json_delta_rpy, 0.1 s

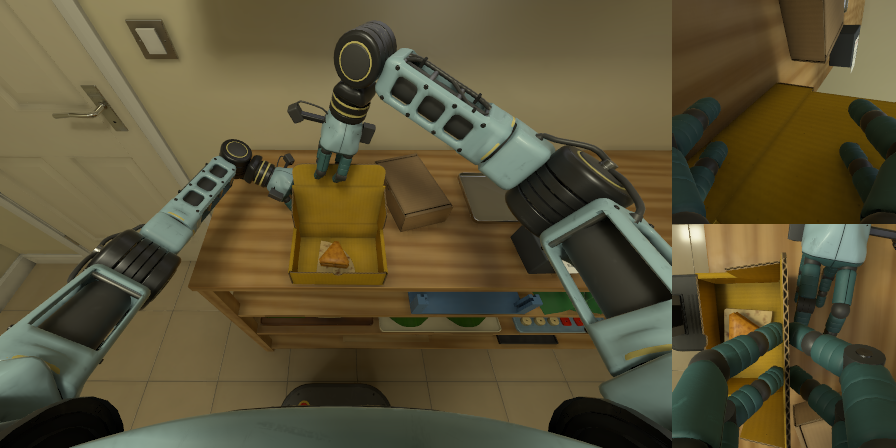R 513 17 1093, 1 25 -97, 100 -2 0, 0, tips 19 -5 131, 19 7 131, -19 8 130, -19 -5 130. L 553 38 958, -17 -87 -47, -10 -45 89, 89, tips 18 53 131, 19 -52 131, -19 -52 131, -19 52 131. Base. Head 0 54. Camera 127 1 1462, 58 0 -82, 0 -100 0

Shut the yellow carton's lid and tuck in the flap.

{"right": {"position": {"x": 0.1, "y": -0.3, "z": 0.0}}, "left": {"position": {"x": -5.1, "y": -5.3, "z": -1.2}, "rotation": {"roll": 0.2, "pitch": 1.0, "yaw": 0.5}}}
